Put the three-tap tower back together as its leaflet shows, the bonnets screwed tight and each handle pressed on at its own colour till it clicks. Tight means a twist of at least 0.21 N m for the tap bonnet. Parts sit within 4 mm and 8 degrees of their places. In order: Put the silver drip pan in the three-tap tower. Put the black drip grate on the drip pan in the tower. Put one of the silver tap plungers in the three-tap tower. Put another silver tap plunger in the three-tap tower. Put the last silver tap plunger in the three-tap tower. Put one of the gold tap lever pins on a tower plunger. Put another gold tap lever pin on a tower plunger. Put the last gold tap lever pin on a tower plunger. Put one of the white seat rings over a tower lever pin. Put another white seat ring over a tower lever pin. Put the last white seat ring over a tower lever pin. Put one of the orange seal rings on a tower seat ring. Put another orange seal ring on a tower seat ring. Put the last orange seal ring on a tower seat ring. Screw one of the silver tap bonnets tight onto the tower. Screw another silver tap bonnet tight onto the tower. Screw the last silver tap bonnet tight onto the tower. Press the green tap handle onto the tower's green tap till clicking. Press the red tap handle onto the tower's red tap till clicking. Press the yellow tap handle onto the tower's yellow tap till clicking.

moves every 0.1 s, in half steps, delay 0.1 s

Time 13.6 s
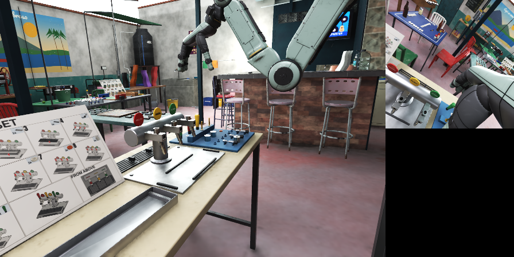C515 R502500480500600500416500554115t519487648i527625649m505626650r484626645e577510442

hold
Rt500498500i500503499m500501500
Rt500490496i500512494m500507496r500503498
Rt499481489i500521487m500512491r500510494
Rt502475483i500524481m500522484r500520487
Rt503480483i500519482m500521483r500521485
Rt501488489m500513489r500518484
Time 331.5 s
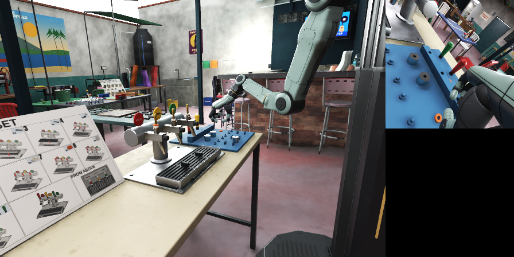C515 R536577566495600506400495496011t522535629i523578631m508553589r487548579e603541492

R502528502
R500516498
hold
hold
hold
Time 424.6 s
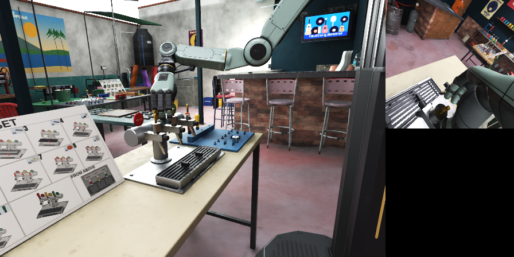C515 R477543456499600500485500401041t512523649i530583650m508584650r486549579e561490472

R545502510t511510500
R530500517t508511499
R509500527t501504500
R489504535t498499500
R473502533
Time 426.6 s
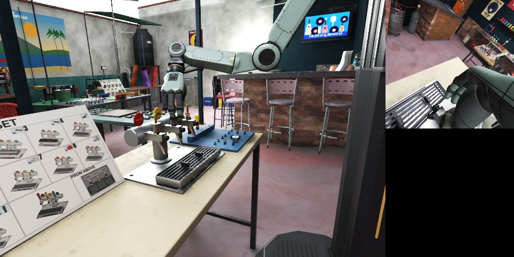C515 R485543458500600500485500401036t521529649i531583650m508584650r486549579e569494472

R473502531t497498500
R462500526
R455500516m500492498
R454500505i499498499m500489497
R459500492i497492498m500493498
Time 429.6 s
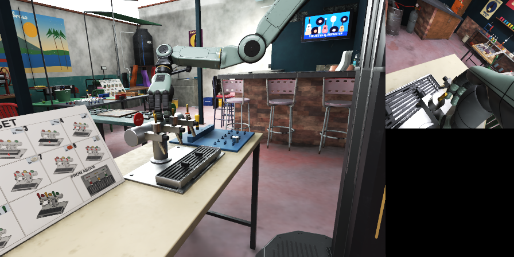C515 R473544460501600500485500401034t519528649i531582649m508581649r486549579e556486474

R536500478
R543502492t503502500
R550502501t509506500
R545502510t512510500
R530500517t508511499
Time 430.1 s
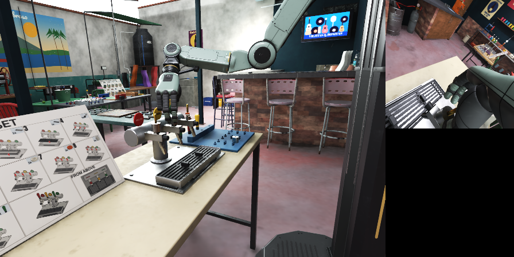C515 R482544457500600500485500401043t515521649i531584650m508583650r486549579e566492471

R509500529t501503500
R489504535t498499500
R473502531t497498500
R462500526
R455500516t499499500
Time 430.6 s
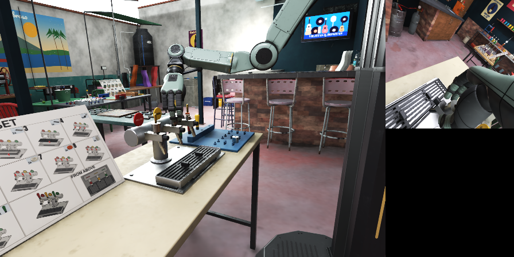C515 R484544463500600499485499401038t520529649i531584650m509590651r486549579e566492474

R452500505m499490498
R457500494i498493498m499492498
R470500483i498491498m500499500
R493500471i499495499
R510498463i500499500m500503501
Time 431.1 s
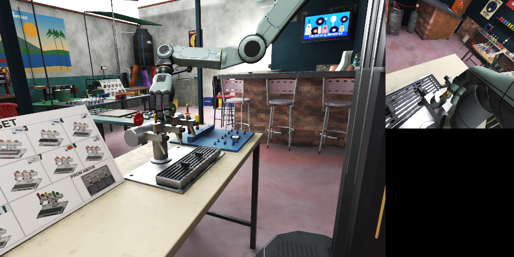C515 R473544462501600500485500401035t520528649i530583649m508581649r486549579e556486475

R527500467i501502500
R536500476i501502501m500501500
R543502490
R548502501t509506500
R545502510t511511500
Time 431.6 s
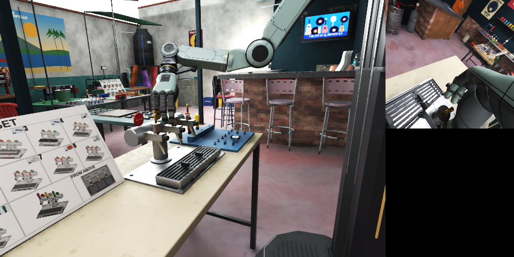C515 R479544456499600500485500401045t511520649i531584650m508584650r486549579e564491471

R530500517t508512499
R509500529t501503500
R489502535t498499500
R473502531t497497500
R462500526
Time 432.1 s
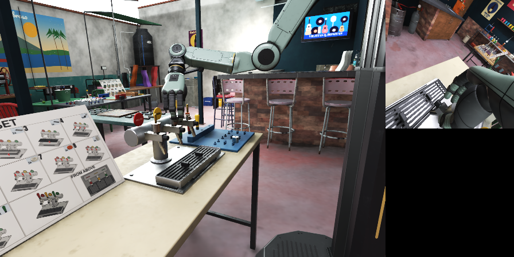C515 R485544462500600500485500401035t521530649i531584650m509586650r486549579e568493473

R455500516m499492499
R454500505i499498499m499490498
R459500494i498492498m499492498
R470500483i498491498m500499499
R491500471i499494499m500502500
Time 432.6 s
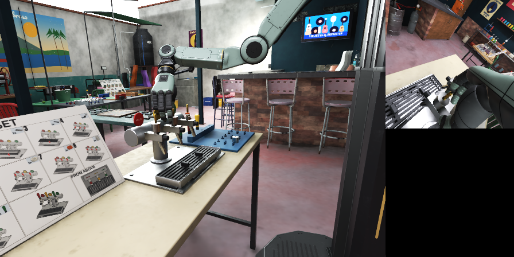C515 R475544463501600500485500401037t519528648i531586650m508582649r486549579e557486475

R508498463i500500501
R527500467i500502501
R538500476
R543502490t503502500
R546502501t509506501
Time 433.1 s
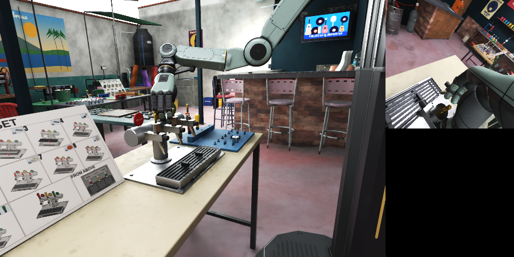C515 R477544456500600500485500401041t512523648i531583650m508584649r486549579e562490472

R539502510t512511500
R518502518t508511500
R486502519t501503500
R463504514500502498500t498499500
R471502507500516500500
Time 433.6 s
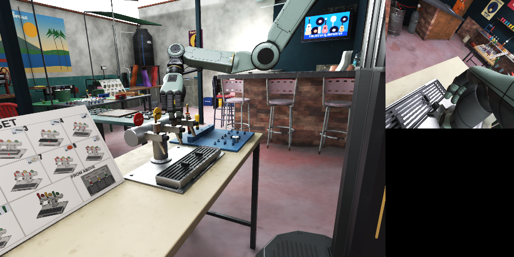C515 R483544459500600500485500401034t522531649i530583650m508584649r486549579e566492472

R490502503500528500500t498498500
R504498500500520500500
hold
hold
hold
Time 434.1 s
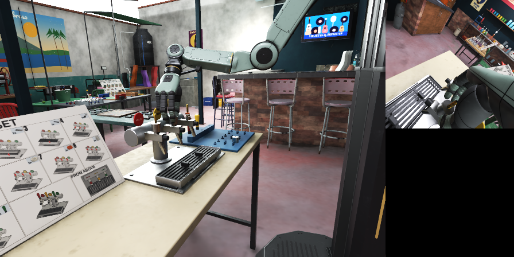C515 R480544460500600500471500404036t520528649i530583650m508584649r486549579e567493473

R498502500
hold
Rt500505500i500496500m500498501
Rt500506500i500494500m500496501
Rt500506500i500494500m500495500
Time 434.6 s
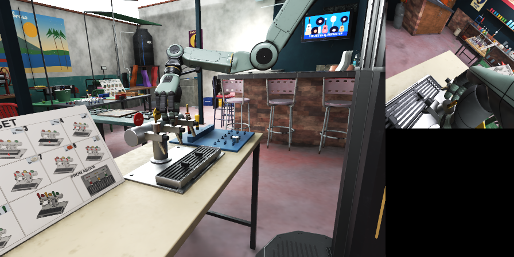C515 R480545460500600500471500404034t520529649i530583650m508583650r486549579e567493472

Rt500501500i500494500m500494500
Ri500499500m500495500
Rt500500499m500495500
Rm500494499
Rt500508498i500495499m500498499
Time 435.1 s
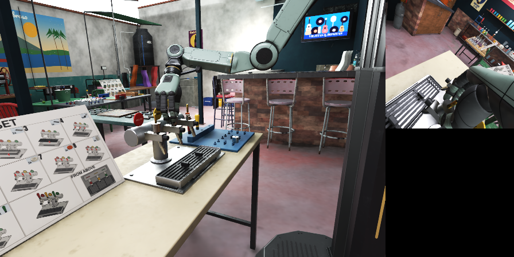C515 R480545460500600500471500404027t520531649i531578650m508575650r486549579e567493472

Rt501519496i499491498m500494497r500500497
Rt501519496i499491498m500494497
Rt502521495i498490497m500492497r500500496
Rt502521494i498489496m499491496r500500497
Rt502521494r500500497
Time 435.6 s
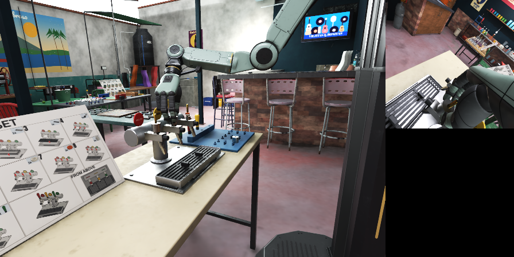C515 R480545460500600500471500404023t519533649i531576650m508575650r487549575e567493472

Rt502522494r500500497
Rt503523493i498488496m500491496r500501497
R498500500500510500500m500490496r500501497
R498500500500526502500t503524493r500501497
R500498500502536502500t503527492i498486496m500489496r500501497
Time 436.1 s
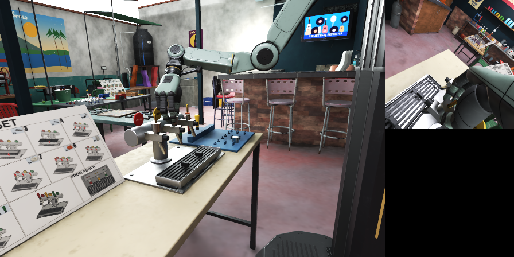C515 R479545460501600500466500406022t520534649i531576650m508574649r486550570e567493472

R500498498502538500500t503529490i498485495m500488495r500501498
R498500498500530500500r500502498
hold
R500498498500504502500
hold
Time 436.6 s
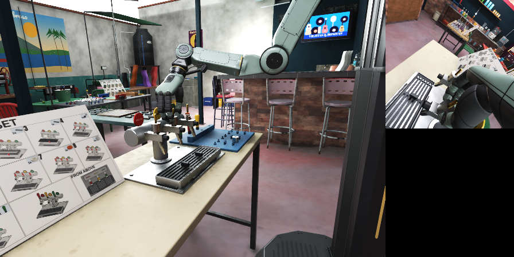C515 R479545460500600500444500417022t519534649i532576650m508574650r486552567e575497470

hold
R500498498500516500500
R500498498498532500500
R500498496498538500500
R500498496500536500500
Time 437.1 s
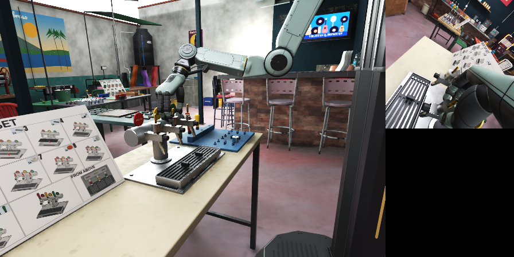C515 R479545460500600500432500427022t519534649i531576650m508574650r486552567e579499469

R500498496500522500500
hold
hold
R500498496500516502500
R499498494500532502500
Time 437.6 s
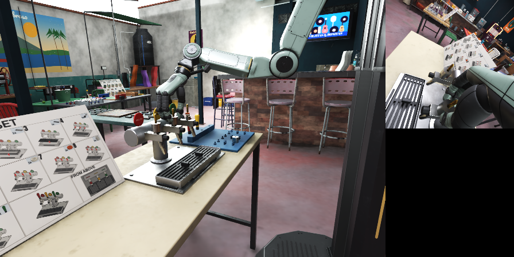C515 R479545460500600500422500438022t519533649i531575650m508574650r486552567e583500468

R499498494500538500500
R499498494500536500500
R499498494500522502500t506529491
hold
hold
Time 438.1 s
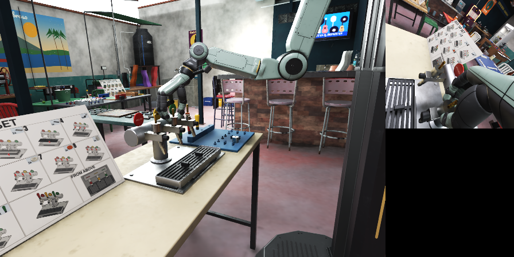C515 R480545460499600500408500462022t518533649i531575650m508574650r486552567e590503465

R499498494498516500500t507529490
R499498492498534498500
R499498492500538498500
R499498490500536500500
R499496490500522502500
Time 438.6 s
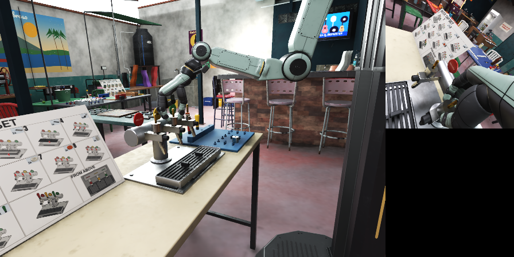C515 R480545460501600500401501484022t518533649i531575650m508574650r486552567e592503463

Rt508530491
R499496492498502500500
hold
Rt509530490
R499498490500502500500
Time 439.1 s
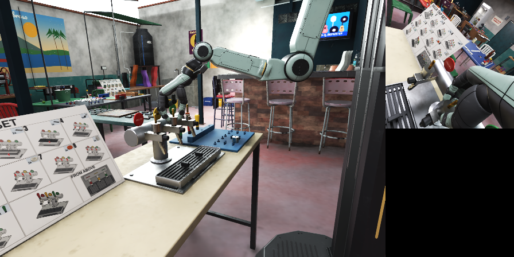C515 R480545460500600500400500491022t518533649i531575650m508574650r486552567e594504463

R499498490500516500500
R499496488500530500500
R499498486500536500500
R499498486500536500500
R497496486500522500500t510530490
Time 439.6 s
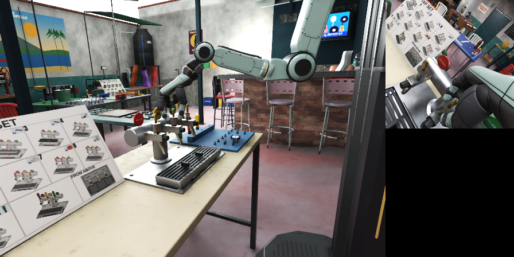C515 R480545460500600500401500513022t517533649i531575650m508574650r486552567e594504461

hold
hold
R497498486498516502500
R497498486498534502500t512530490m499487494
R496496484498538500500t505529490m499488494
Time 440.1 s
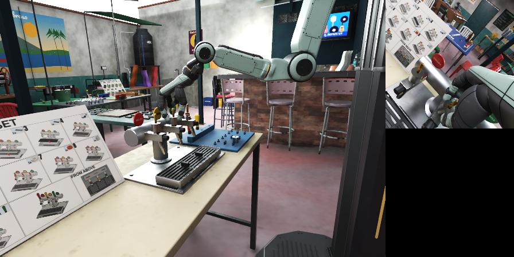C515 R480545460500600500404500528022t517534649i531575650m508574650r486552567e594504460

R496496484498536500500
R494496484500522502500
R495496486500508502500
Rt511527491m500485494
hold
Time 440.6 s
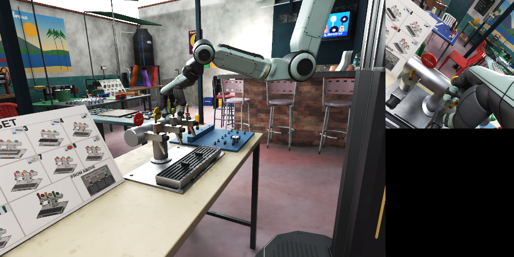C515 R480545460499600500412499548021t512535648i531574649m507576650r486552567e593504459

R495496488500502498500
R495496488500516498500t513527491
R495496488498530500500
R495496488498536500500
R493496489500536498500
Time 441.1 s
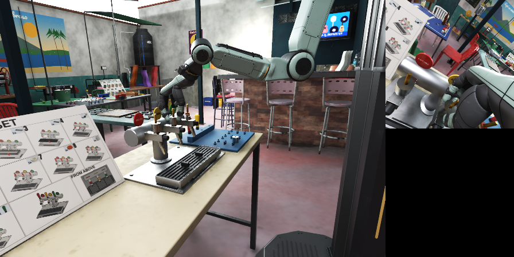C515 R480545460499600500420500561021t512535648i531574649m507576650r486552567e591503458

R493496489500524498500
Rt515528491
hold
hold
R493496489498516500500
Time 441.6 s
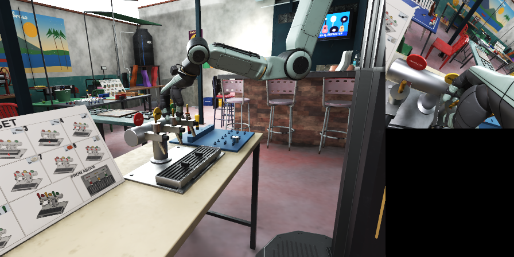C515 R480545460500600500430500571021t512535648i531574649m507576650r486552567e587502456

R493496489498532500500t516528491
R493496489500538500500
R493496489500538498500
R493496489498524498500t518528491m500484493
Rt511526491m500481492
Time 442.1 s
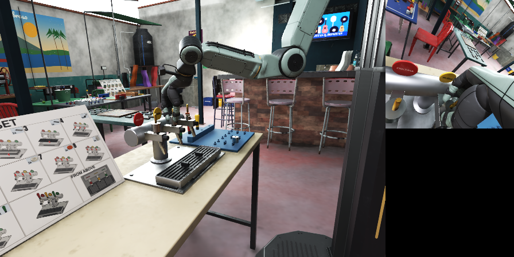C515 R479545459500600500452500588021t518536648i531574649m507579651r486552567e581500453

R497496492500502500500
R499498494t498520493m500480491
hold
R499498494498502500500t496520493m501479491
R502498496498510500500
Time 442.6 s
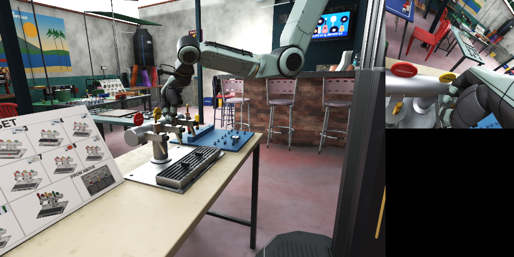C515 R479545459500600500453500588016t526540648i531571649m506579651r486552567e580499453

R504498496500520500500t495520493i498491497m501482493
R504500498500524498500
R506500497500524498500t494520492i498492497m500481492
R506500499500516500500t495520493m500478491
hold
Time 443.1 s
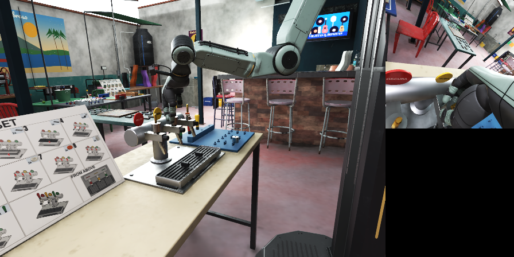C515 R478545459499600500470500595017t523539648i531570648m508581651r486552567e576497451

R508500501
Rt496521493i498494498
R502498500500500500500
Rt495521492m498478490
hold
hold
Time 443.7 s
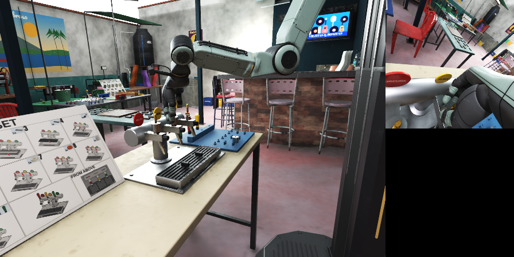C515 R478545459499600500471500596018t522538648i530570648m508580651r486552567e575497451

Rt496519494i499496499m500481492
Rt498508498i500498499m500492497
Rt501500500i500501500m501500500
Rm500501500
Rt500499500i500501500
Rm500500499
Rt499498500i500502500m500501500
Rt498494500i500508500m500505499r500499502
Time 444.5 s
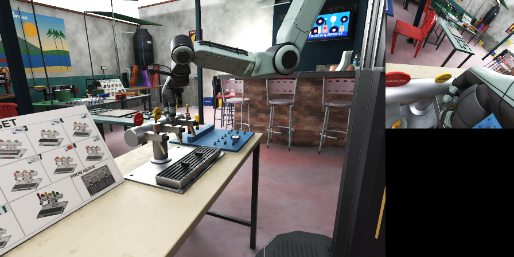C515 R478544459499600500471500596022t522536648i531572649m507582651r486552567e575497451

Rt498491500i500512500m500506499r500497507
Rt498494500i500511501m500503499r500497508
Rt499497500i500505501m501499500r500498508
Rr500499506
hold
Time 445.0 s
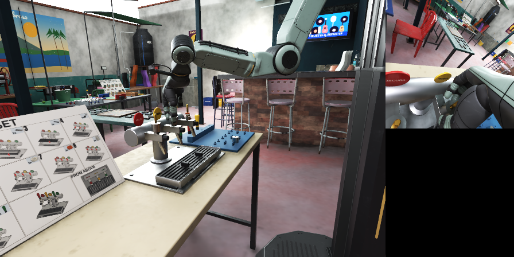C515 R479544459499600500471500596039t520528648i531585650m508587650r487549576e575497451

Rm500499500
Rr500500501
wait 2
R508502501500494498500
R515502505500484496500
R513500505500460496500
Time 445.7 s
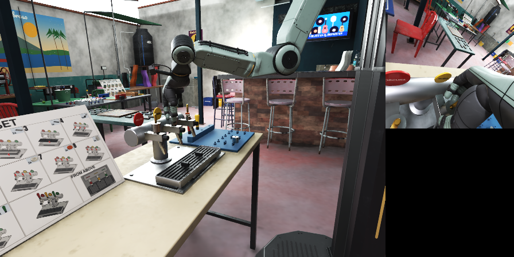C515 R479545459500600500469500595038t520527648i531585650m508585650r487548580e576497452

R506500503498434498500
R502500502498426502500
R502500500498430502500
R502500500498432502500
R500500502498434502500
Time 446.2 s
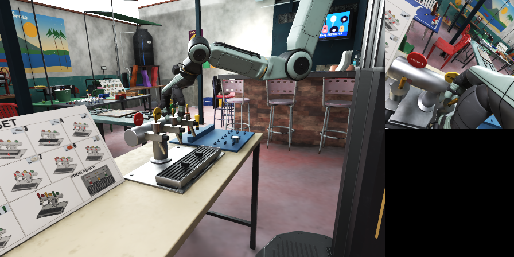C515 R481545460502600499424502565038t520527648i531585650m508585650r487548580e589503457

R500500502498438502500
R500500500498440502500
R500500500498440502500
R500500502498440500500
R498500502498440500500
